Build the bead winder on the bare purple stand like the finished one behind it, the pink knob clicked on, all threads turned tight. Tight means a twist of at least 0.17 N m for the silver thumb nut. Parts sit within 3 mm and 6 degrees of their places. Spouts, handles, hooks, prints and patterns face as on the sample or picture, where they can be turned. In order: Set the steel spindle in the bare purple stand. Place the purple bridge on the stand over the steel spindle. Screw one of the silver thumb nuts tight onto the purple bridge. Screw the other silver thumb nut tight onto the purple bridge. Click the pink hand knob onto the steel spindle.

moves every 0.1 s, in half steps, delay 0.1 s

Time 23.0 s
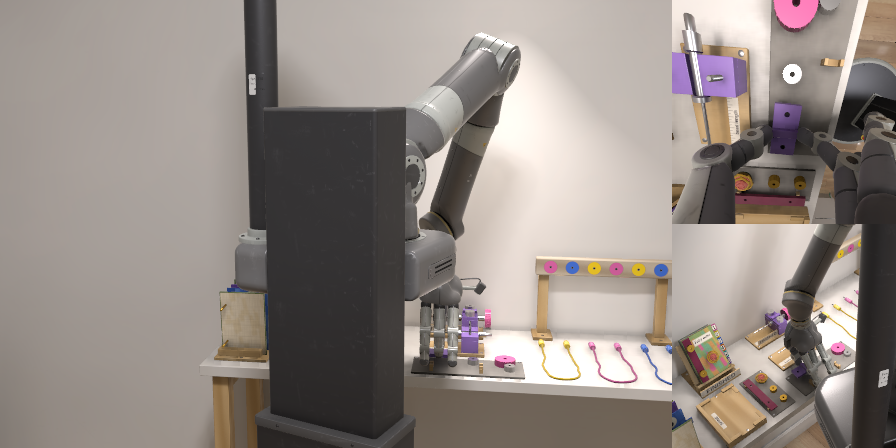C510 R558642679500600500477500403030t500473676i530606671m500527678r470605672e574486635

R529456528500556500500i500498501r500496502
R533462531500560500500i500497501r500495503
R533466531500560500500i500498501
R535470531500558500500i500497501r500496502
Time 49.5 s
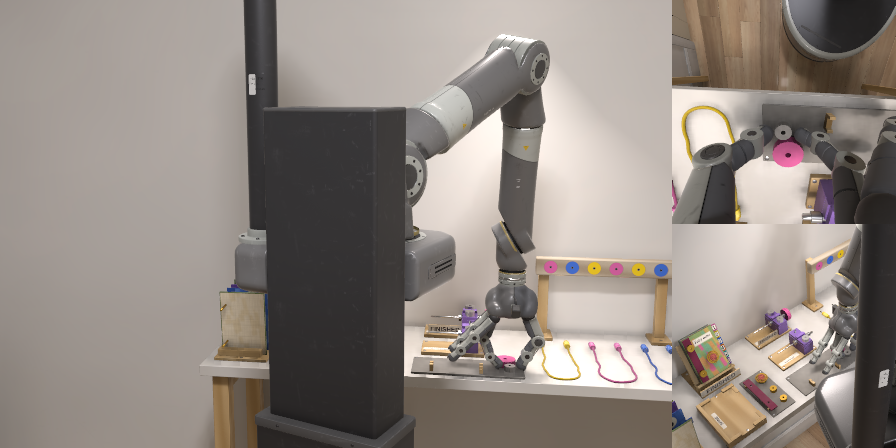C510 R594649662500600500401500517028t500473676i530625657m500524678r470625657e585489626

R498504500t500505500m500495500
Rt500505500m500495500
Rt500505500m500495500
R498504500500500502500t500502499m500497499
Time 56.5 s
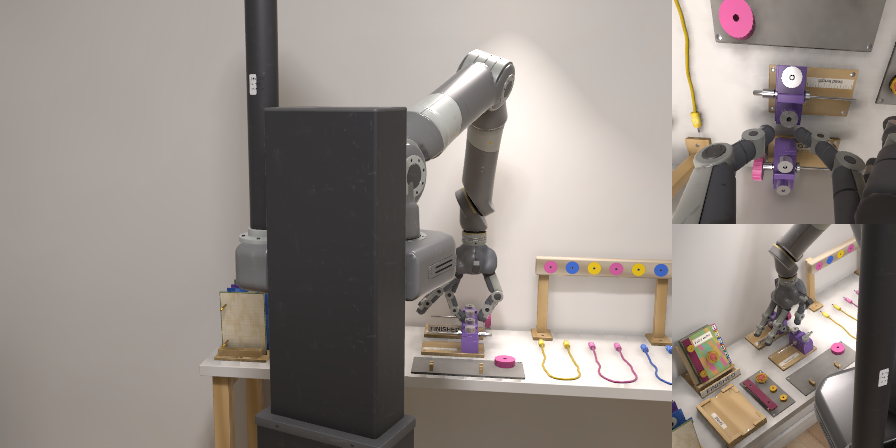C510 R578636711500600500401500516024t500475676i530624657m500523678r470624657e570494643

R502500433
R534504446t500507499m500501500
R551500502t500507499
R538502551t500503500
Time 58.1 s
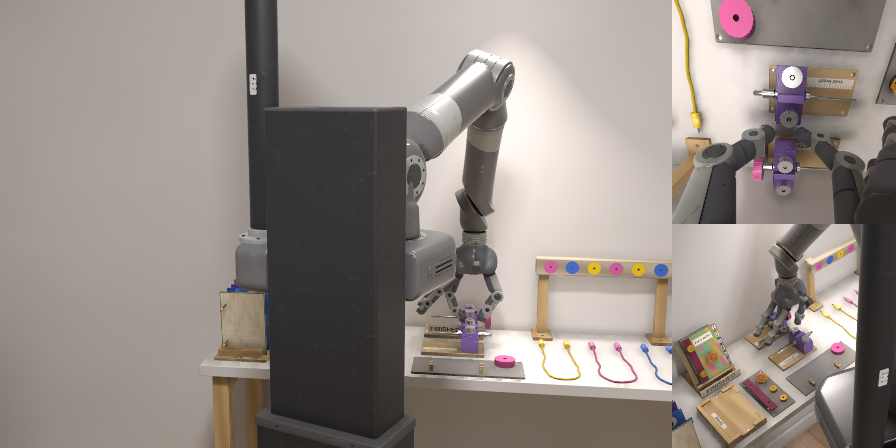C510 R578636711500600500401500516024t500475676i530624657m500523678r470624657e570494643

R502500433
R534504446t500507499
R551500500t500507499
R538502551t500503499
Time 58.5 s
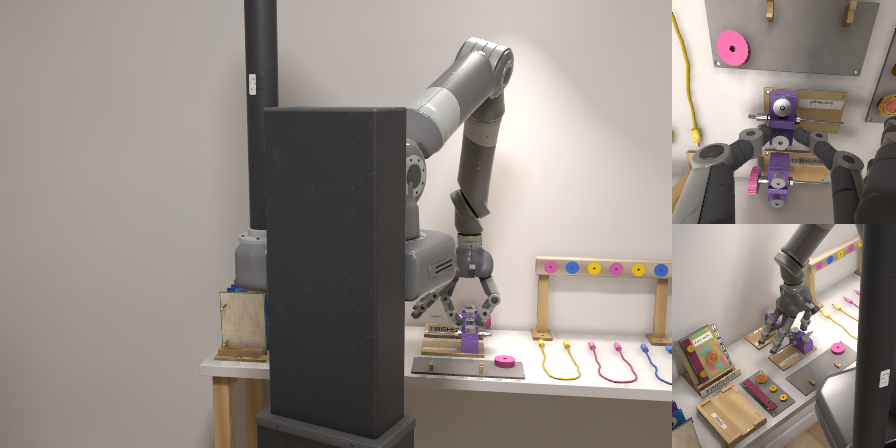C510 R581635701501600501401500516030t500474676i530625657m500527679r470624657e574491639

R504504564t500501500
R464502544t500499500m500489497
R445500497m500495498
R462496449m500499499
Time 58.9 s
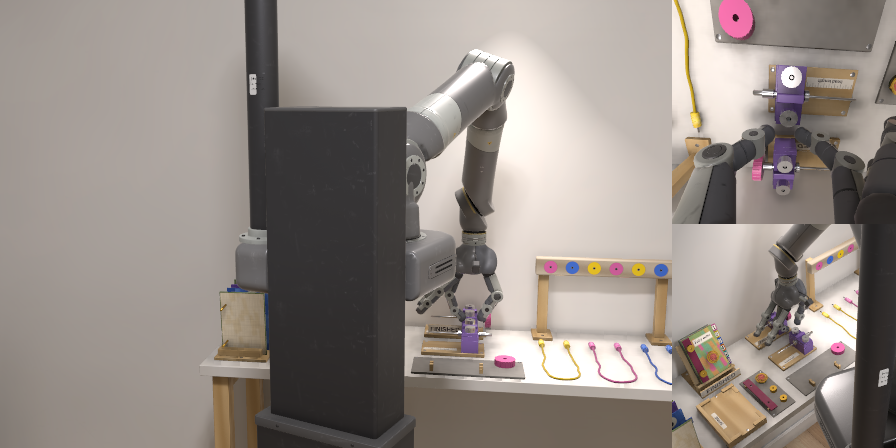C510 R577636710500600500401500516025t500474676i530625657m500522678r470624657e570494643

R502498433
R534504446t500507499m500501501
R551502500t500507499
R538504551t500503499
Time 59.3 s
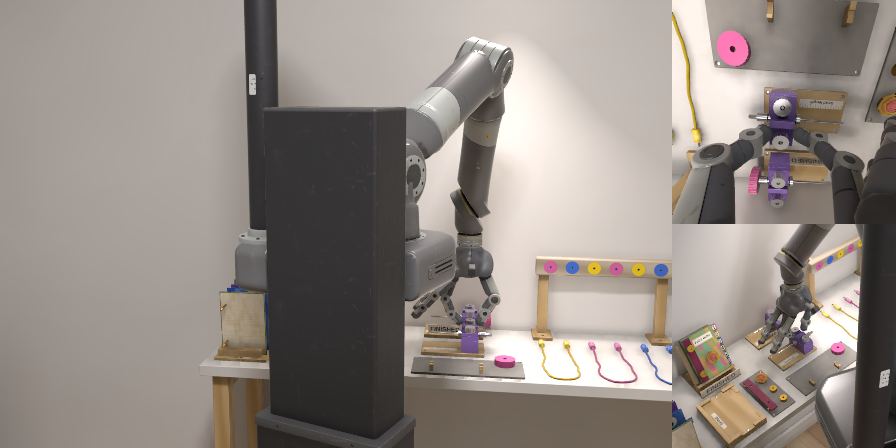C510 R581635701501600501401500516030t500473676i530625657m500527679r470624657e574491639

R506504564
R467500546m500490498
R445500498t500499500
R459498448m500499499
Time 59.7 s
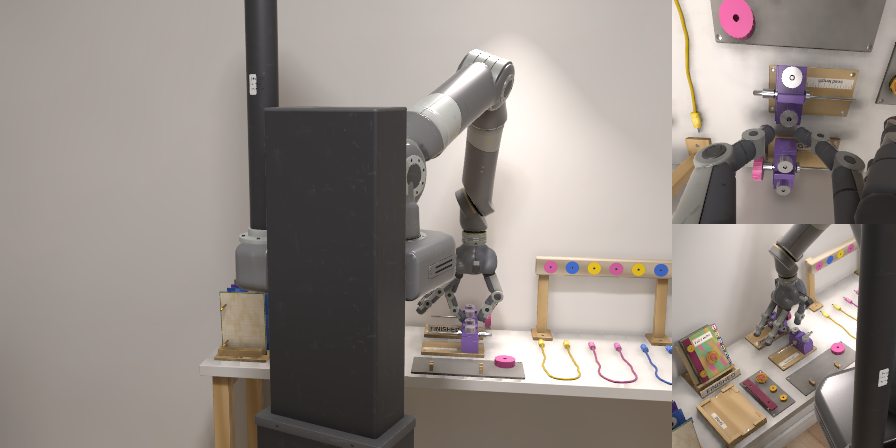C510 R578636711500600500401500516024t500476676i530625657m500523678r470624657e570494643

R502498433
R534504446t500507499m500501500
R551502502t500506499
R538504551
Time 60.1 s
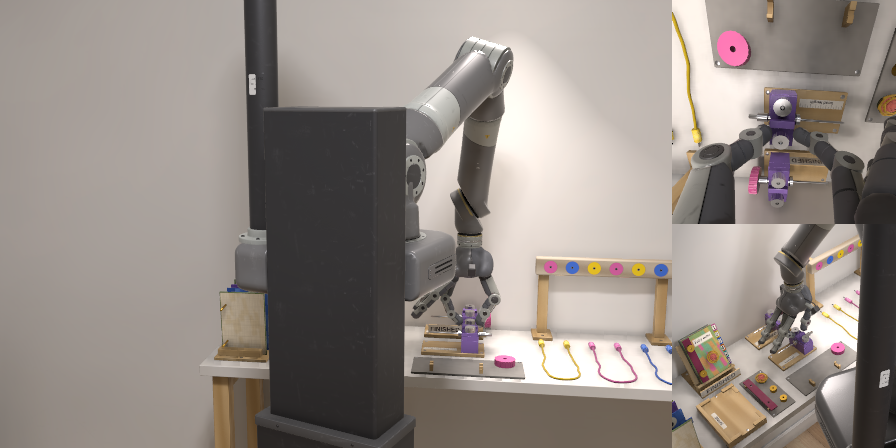C510 R581635701501600501401500516030t500474676i530625657m500527679r470624657e573491639

R506504564t500501500m500495499
R464500544m500489498
R445500497t500499500m500494499
R462498449m500499500
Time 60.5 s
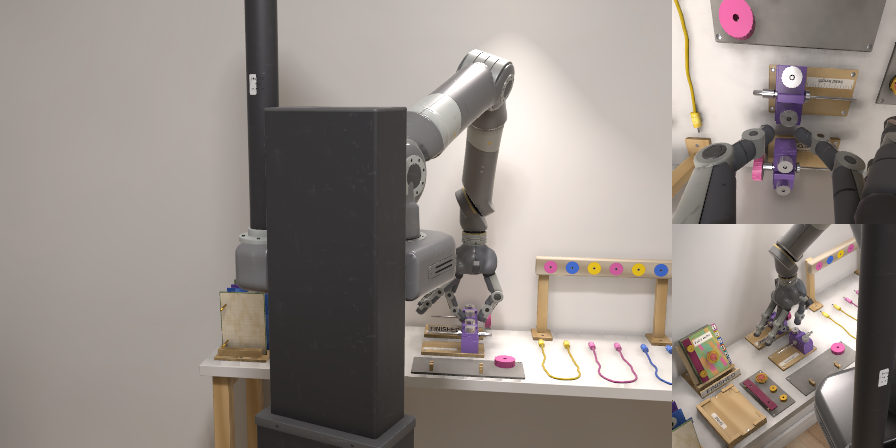C510 R578636711500600500401500516024t500475676i530625657m500523678r470624657e570494643

R502500433m500501500
R534504446t500507498
R551500502t500507498
R538502551t500503499
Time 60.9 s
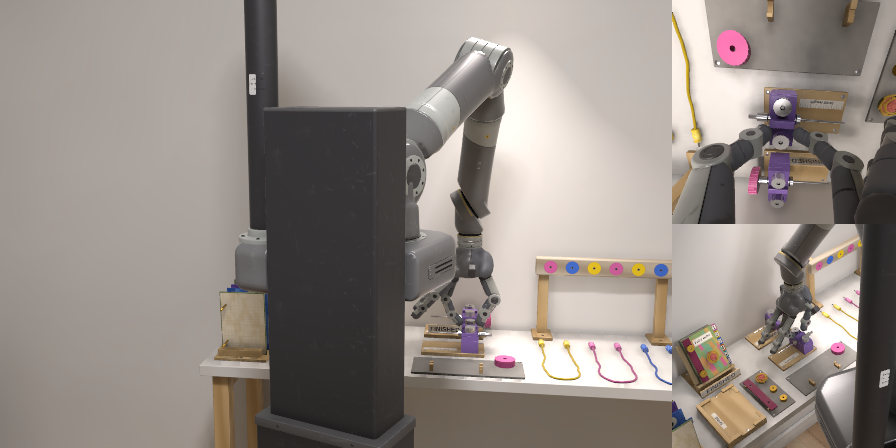C510 R581635701501600501401500516031t500473676i530625657m500527679r470624657e573491639

R504504562t500501500m500495499
R464502544m500489498
R445500498m500494499
R462496449m500499500
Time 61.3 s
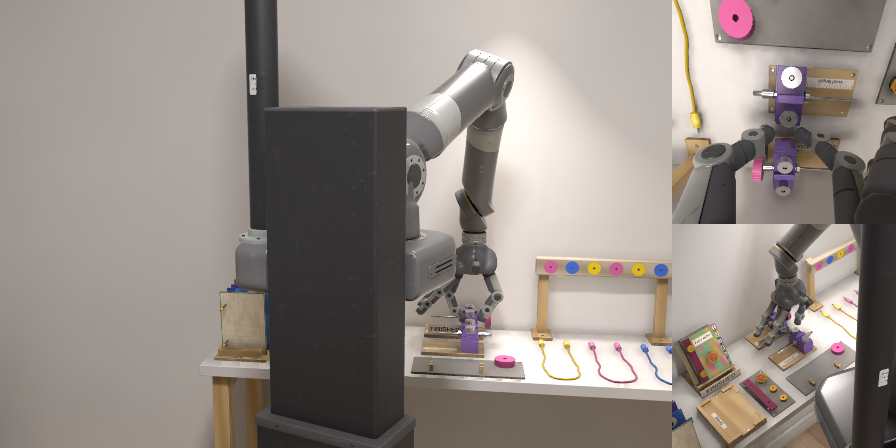C510 R578636711500600500401500516024t500475676i530625657m500523678r470624657e570494643

R484498436m500501500
R485504454
R490504489t500507498
Rt500507499
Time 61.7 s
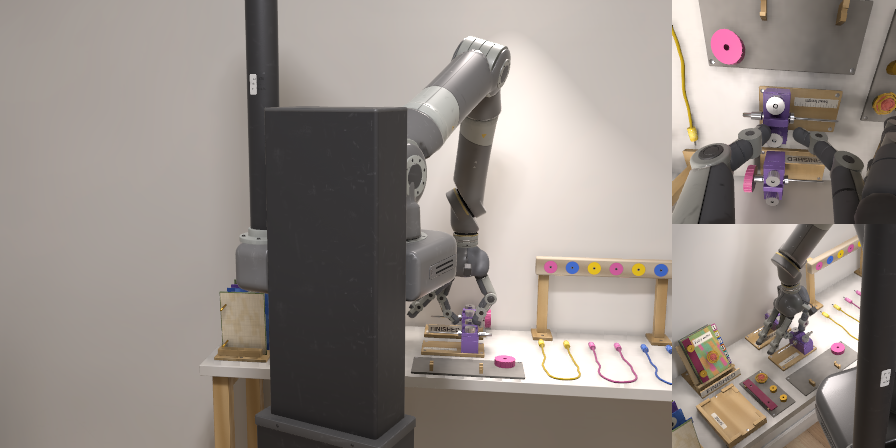C510 R575635702501600501401501516029t500471677i530625657m500523678r470624657e570489640

hold
R514504496t500508498
R543506491
R554506510t500505499
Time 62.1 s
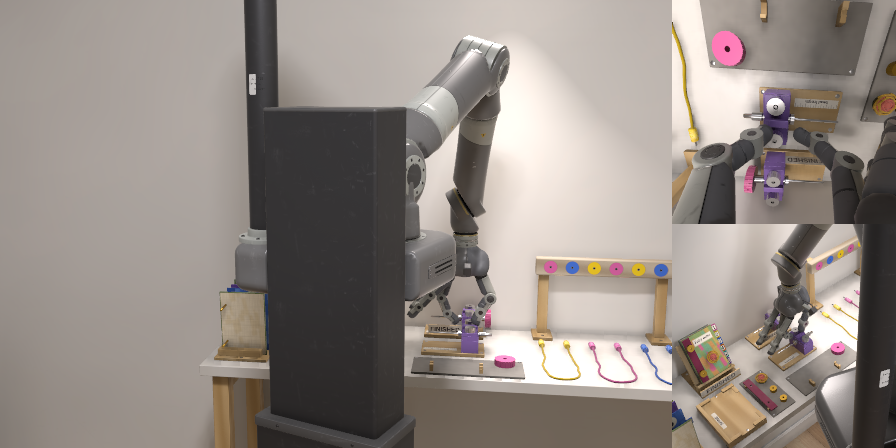C510 R577635702501600500401501516023t500477675i530625657m500523678r470624657e572490639

R540502548t500501500
R504502562t500497501
R465502546t500496501m500489498
R447500498m500495499
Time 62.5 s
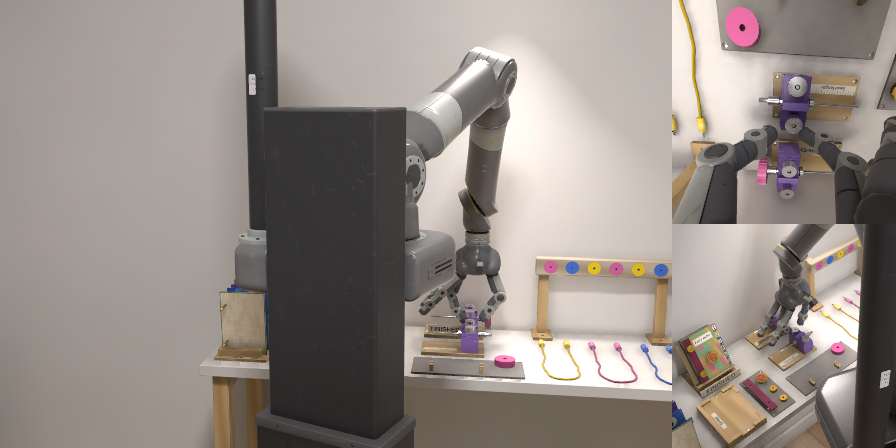C510 R580636711500600499401500516024t500477675i530625657m500524678r470624657e571496643

R461496447
R500498433m500501500
R534506446m500501500
R553504500t500505499
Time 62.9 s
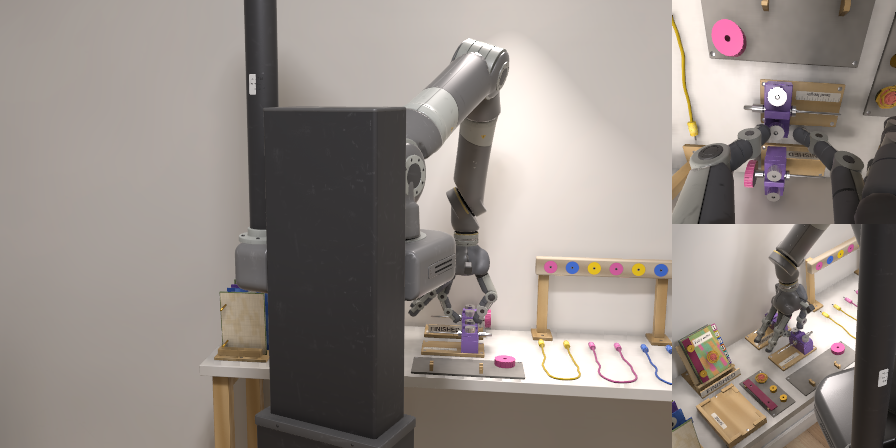C510 R578635702501600500401501516027t500473676i530625657m500523678r470624657e572490639

R538502551m500498500
R504504562t500501500m500495499
R465502546m500489498
R445500498
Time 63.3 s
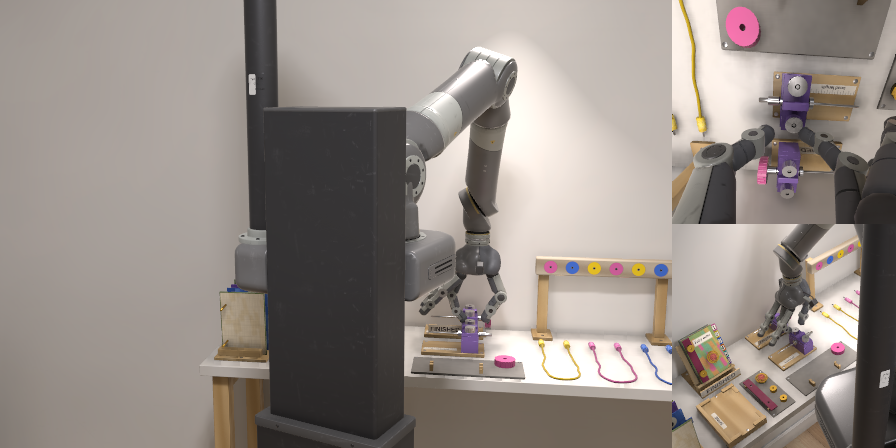C510 R582636710500600500401500516027t500475676i530625657m500525678r470624657e571496643

R461496447m500499500
R502498433
R534506446
R551504502t500505499m500501500
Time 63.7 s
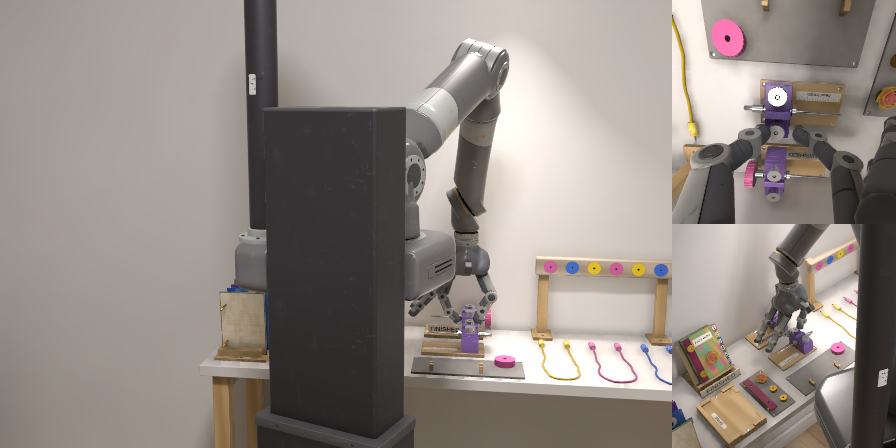C510 R578635701501600500401501516026t500473676i530625657m500522678r470624657e572490639

R538504551
R506504562t500501500m500496499
R466500544m500490498
R445500497
